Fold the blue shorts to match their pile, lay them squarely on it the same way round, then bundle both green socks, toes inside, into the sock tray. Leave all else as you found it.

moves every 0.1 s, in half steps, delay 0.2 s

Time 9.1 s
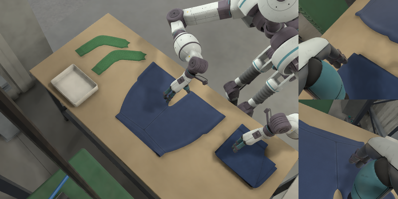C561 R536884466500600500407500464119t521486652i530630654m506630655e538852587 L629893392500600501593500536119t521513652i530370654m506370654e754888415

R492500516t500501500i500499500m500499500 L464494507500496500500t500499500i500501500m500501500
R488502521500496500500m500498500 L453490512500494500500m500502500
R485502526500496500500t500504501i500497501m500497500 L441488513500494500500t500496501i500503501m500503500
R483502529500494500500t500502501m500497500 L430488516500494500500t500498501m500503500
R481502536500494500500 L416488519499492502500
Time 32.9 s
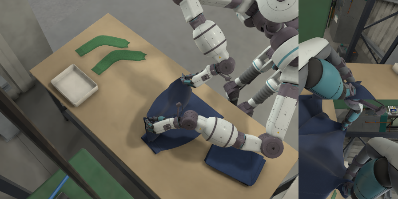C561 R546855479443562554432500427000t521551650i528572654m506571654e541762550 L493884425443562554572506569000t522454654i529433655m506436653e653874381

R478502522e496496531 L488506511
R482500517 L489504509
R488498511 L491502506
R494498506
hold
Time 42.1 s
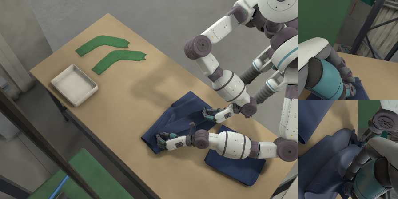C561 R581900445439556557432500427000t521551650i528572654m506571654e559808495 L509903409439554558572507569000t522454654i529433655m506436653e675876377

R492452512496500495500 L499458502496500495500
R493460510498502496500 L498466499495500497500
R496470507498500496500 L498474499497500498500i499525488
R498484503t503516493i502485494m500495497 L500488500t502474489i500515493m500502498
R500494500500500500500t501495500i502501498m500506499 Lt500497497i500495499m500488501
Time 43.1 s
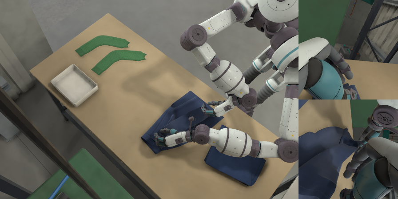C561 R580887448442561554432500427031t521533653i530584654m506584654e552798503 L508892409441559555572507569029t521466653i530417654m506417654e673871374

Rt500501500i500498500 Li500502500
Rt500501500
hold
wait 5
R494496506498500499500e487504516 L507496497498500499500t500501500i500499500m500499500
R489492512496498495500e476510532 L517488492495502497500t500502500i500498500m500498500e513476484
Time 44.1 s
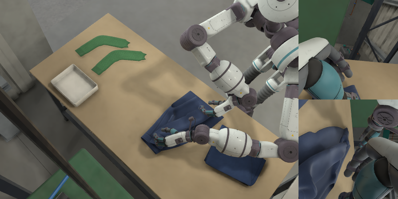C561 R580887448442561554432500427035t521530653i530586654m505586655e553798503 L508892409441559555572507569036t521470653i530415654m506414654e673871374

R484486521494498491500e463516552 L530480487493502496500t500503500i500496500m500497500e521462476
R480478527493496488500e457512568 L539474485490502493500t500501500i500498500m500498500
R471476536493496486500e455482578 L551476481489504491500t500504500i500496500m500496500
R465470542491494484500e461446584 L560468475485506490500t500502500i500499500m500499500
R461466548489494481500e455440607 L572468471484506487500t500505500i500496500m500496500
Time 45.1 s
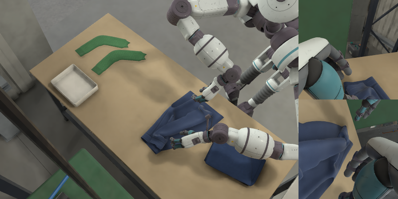C561 R566876464457581539439505421035t521530653i530586654m505586655e535790541 L535881398454577544577511563050t521477653i530407654m506407654e691848362

R444490556488492478500e491508662 L585490477479506484500t500504500i500496500m500496500
R444496556487490480500e503516655 L584492479481508485500t500501500i500499500m500499500
R439494556488490482500e513508650 L582492478481508485500t500504500i500496500m500496500
R441500557489488483500 L583498480482510483500t501501500i500499500m500499500
R439500556491486484500 L582504482484510485500t501505500i500496500m500496500
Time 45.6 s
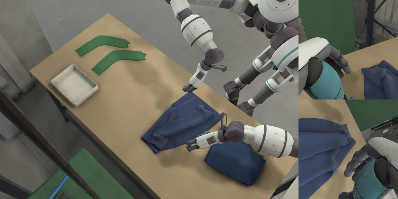C561 R552873478471592526447507416035t521530653i530586654m505586655e531790582 L557878392466589532582512556056t521480653i530404654m506403654e708830359

R440504558491486484500 L583512483484510485500t500501500i500499500m500499500
R438502557490488486500e539514619 L584518486486510486500t500504500i500496500m500496500
R438502557488488485500e543514613 L584524486486512486500t500501500i500499500m500499500
R437504559488486485500e546510600 L584530489486512486500t500504500i500496500m500496500
R436506561491486484500 L583536490484512485500t500501500i500499500m500499500
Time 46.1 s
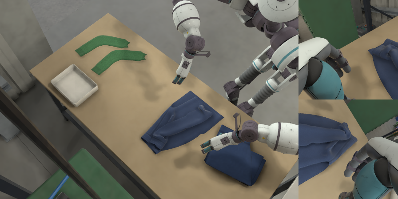C561 R537874492480597516458506409035t521530653i530586654m505586655e538794616 L579881387479596520588509547065t521484653i530399654m506399654e723812360

R434506560491486484500 L584540493484510485500t500504500i500496500m500496500
R437514559491488484500 L583548495486510486500t500502500i500499500m500499500
R440512554492488487500 L575546495486510488500t500505500i500496500m500496500
R447510547493490488500 L566544498488508489500t500501500i500499500m500499500
R457510539492492490500 L553538499491506489500t500504500i500496500m500496500
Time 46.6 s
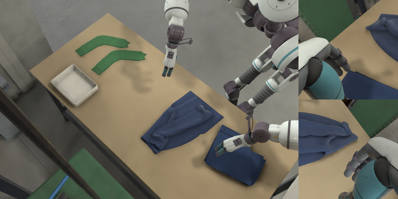C561 R521876507492600505470503405035t521530653i530586654m505586655e549798638 L601891385492599508592504538072t521488653i530396654m506396654e733796365

R463510533494494491500e514508519 L544532498492506490500t500502500i500498500m500499500
R472510524496494495500 L534526499493504493500t500505500i500495500m500495500
R479506517498496496500 L524520499496502495500t500507500i500493500m500493500
L512510501t500510500i500491500m500490500
R498500503 L504504501t500511500i500490500m500490500
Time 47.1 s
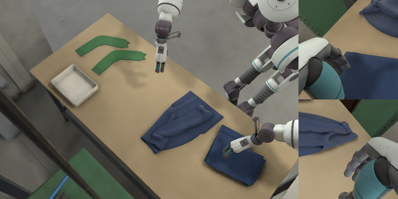C561 R512878516499600500477500403035t521530653i530586654m505586655e554801646 L613899384499600500594501533082t521493653i530391655m506391654e737790367

Lt500511500i500491500m500489500
Lt500510499i500489500m500489500
Lt500508498i500491499m500490500
Lm500494500
hold
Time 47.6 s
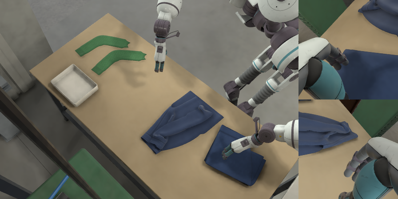C561 R511878517500600500477500403035t521530653i530586654m505586655e554801646 L614900384500600500594500533116t521510653i530374654m506374655e737789367

hold
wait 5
L500506500
L500514500500502500500
L500524500
L501530498
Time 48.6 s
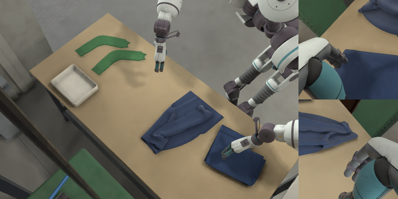C561 R511878517500600500477500403035t521530653i530586654m505586655e554801646 L614901384500600500594500533119t521513652i530370654m505370655e737790367

L501528498499500502500
L500520500
L499510502
hold
hold
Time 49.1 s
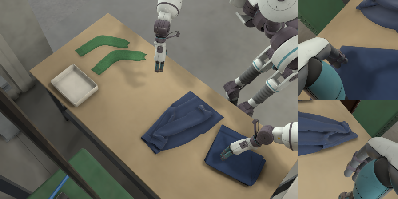C561 R511878516500600500477500403035t521530653i530586654m505586655e554801646 L614907384500600500595500532119t521513652i530370654m505370655e735793366

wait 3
L500504500
L500506500
L500508500
L501508498
L501508498
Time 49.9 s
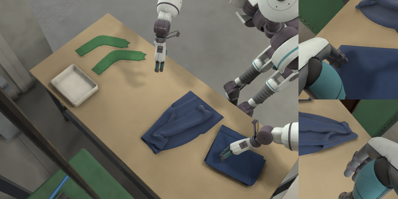C561 R511878517500600500477500403035t521530653i530586654m505586655e554801646 L614908384500600500595500532119t521513652i530370654m505370655e735794366

L500508500
L500508500
L502508501
L500508500
L500506500
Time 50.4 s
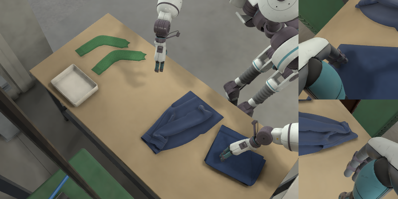C561 R511878517500600500477500403035t521530653i530586654m505586655e554801646 L614910384499600500595501532119t521513652i530370654m506369654e734795365

hold
Lt501500500m501501500
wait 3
Lm500501501
hold
L502506501m500502501
L504508501499502497500
L507508500501504496500t501500499
L510506499502504497500t501499499
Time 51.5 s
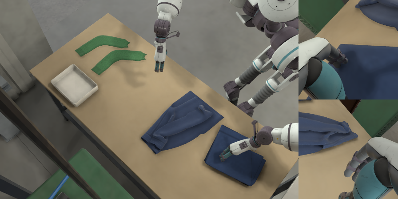C561 R511878517500600500477500403035t521530653i530586654m505586655e554801646 L614910384499600499595502532119t521514651i530370654m506369654e734795365

L513506502502506497500
L516508501502506497500t499498501m501505502
L521508502502508497500t499498502m501506502
L521508502502508497500t499500501m501508502
L523508501502510497500m500508501
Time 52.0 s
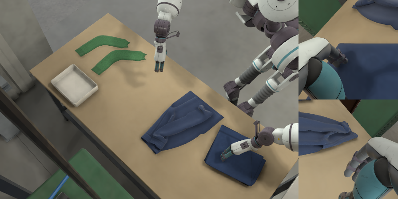C561 R511878517500600500477500403035t521530653i530586654m505586655e554801646 L616910384499600499596501528119t523512651i530370654m506366654e735793366

L523508501502510497500m500508501
L523508501502510497500t498504498m500508501
L523508501501508496500
L526508500501508496500
L525508502502508497500t500501500m500508501
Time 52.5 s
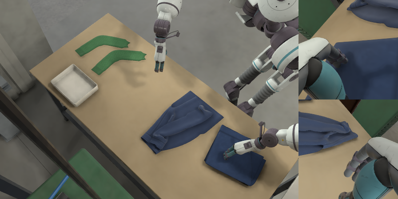C561 R511878517500600500477500403035t521530653i530586654m505586655e554801646 L621910385499600500598501520119t522511652i530370654m506369654e737788368

L523508501503510495500
L523508501502510494500t500501501m500507502
L523508501502508494500
L522510503502508494500
L522510503503508495500
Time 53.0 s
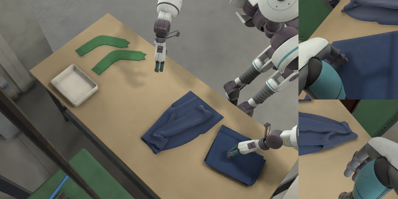C561 R511878517500600500477500403035t521530653i530586654m505586655e554801646 L626910385499600499599501513119t521513651i530370654m506369654e739782369

L521508502502508494500m501509502
L519508501502506494500
L516510501502504494500m501510501
L513510502502504494500
L511508502
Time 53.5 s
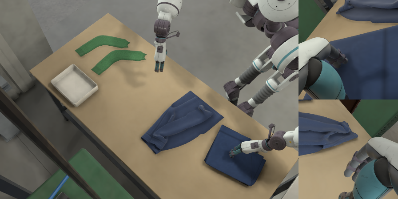C561 R511878517500600500477500403035t521530653i530586654m505586655e554801646 L630910385499600499600501506119t521514652i530370654m505369655e740778371

L509508501m501509502
hold
Lm501508502
hold
L500500500500500500500
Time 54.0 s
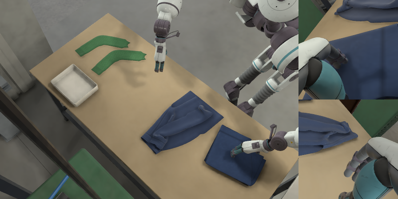C561 R511878517500600500477500403035t521530653i530586654m505586655e554801646 L631910385499600500600501504119t521514652i530370654m506370655e740777371

L498496499501504498500
L494490498502508494500m501505501
L487478498503512492500m500495499
L474464500501514496500m499493499
L469464496501518498500m499493499
L469476496501520498500
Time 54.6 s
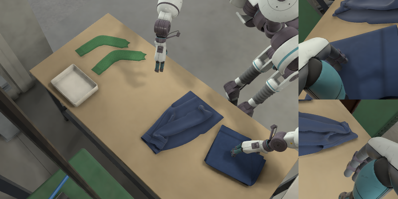C561 R511878516500600500477500403035t521530653i530586654m505586655e554801646 L630907385501600500600499500119t521514652i530370654m507377656e735771371

R500500500 L467488492501522498500
L462494492502522501500
L459498490502524501500
L456500490502528501500
L451500487500530500500e387470504
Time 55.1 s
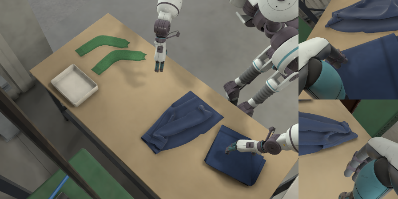C561 R511878517500600500477500403035t521530653i530586654m505586655e554801646 L622902383502600500598498482119t521514652i530370654m506370655e712755370

L448500487500532500500e390478506
L448500485500532500500e394484509
L448498485502534501500e400490510
L448500485502534501500e406498512
L449500486501532498500e413502512
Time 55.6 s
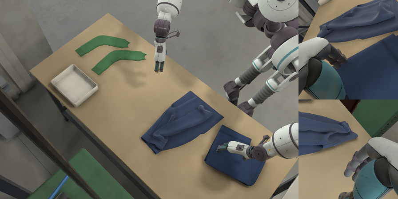C561 R511878517500600500477500403035t521530653i530586654m505586655e554801646 L609901380502600500590498457119t521514652i530370654m506370655e684748371

L451500484500532500500e420506512
L452498485500532500500e435512507
L456502487502532501500e450524500
L454502489502532501500e462526496
L456502490500532500500e466530494
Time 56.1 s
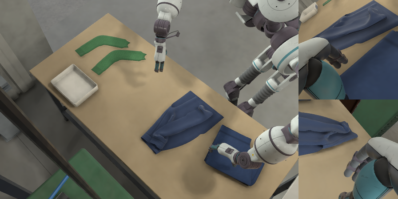C561 R511878517500600500477500403035t521530653i530586654m505586655e554801646 L597901376502600501574499432119t521514652i530370654m506370655e662749374

L458500491500532500500e472532491
L461500491500532500500e475534491
L467506492500530500500e479538488
L473514497500526500500e483542486
L479524498500522500500e492544483
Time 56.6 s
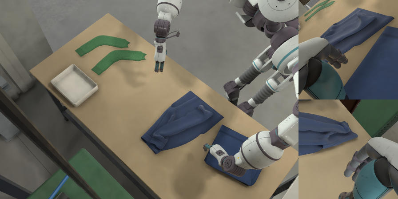C561 R511878517500600500477500403035t521530653i530586654m505586655e554801646 L587901373502600501553500416119t521514652i530370654m506370655e653756373

L484532499500518500500e495546482
L488532499500514500500e493542486
L492526502502510501500e487528494
L494514501e491512499
L499504502500502500500e497502501
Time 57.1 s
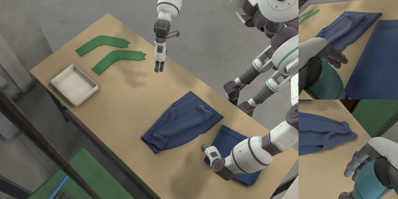C561 R511878516500600500477500403035t521530653i530586654m505586655e554801646 L581907373502600501534500406119t521514652i530370654m506370655e650767369

hold
hold
hold
L498504499
L498508499499500502500
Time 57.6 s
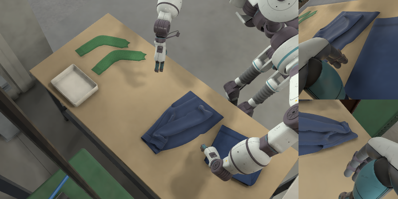C561 R511878517500600500477500403035t521530653i530586654m505586655e554801646 L580909373502600501531500405119t521514652i530370654m506370655e649769369

L498510499
L498512499
L498512499
L498514499499500502500
L498512499
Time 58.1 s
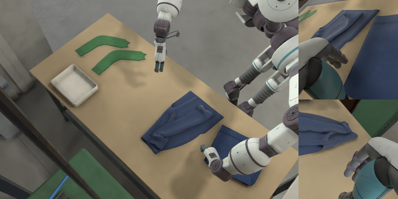C561 R511878517500600500477500403035t521530653i530586654m505586655e554801646 L580911372501600500531500405119t521514652i530370654m506370655e649770368

L500512500
L500510500
L500510500
L498508499499500502500
L500506500
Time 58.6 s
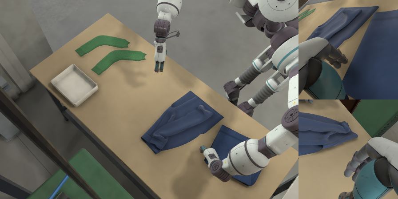C561 R511878517500600500477500403035t521530653i530586654m505586655e554801646 L579914372501600500531500405119t521514652i530370654m506370655e648772368

hold
hold
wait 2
L503500499
L506500502
L509500501502500501500
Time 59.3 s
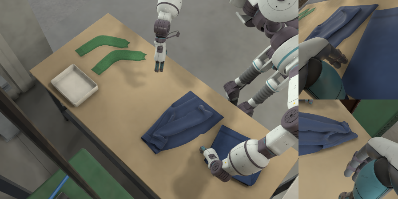C561 R511878517500600500477500403035t521530653i530586654m505586655e554801646 L579915372500600499531499405119t521514652i530370654m506370655e648773368

L511500502
L511500502
L512502503
L511502505
L511500505
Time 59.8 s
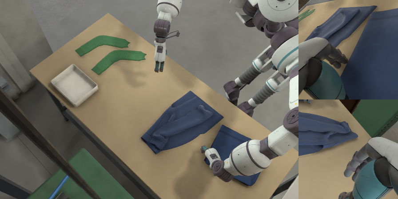C561 R511878517500600500477500403035t521530653i530586654m505586655e554801646 L581915373499600500531500405119t521514652i530370654m506370655e650773367

L511498505
L511500505
L513502506501504498500
L512500508
L512500508500506500500
